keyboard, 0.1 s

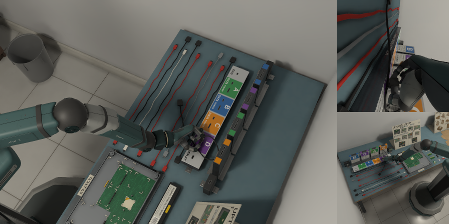R 28 1389 548, 73 58 -36, 54 -16 83, 5, tips 9 33 105, 19 62 109, 7 45 63. Base. Camera 1431, -7 89 45, 100 7 0

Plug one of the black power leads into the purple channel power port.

> a1 f1 x5
